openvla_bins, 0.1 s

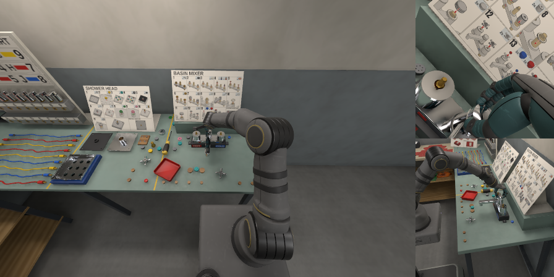R -1 -43 828, -1 64 77, -3 -77 64, 27, tips 19 20 104, 20 57 105, 6 62 106. Base. Head 0 50. Camera 1526, 0 -64 -77

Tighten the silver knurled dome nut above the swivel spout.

128 128 128 128 128 128 89 128 128 128 128 129 128 128 128 128 128 128 128 128 128
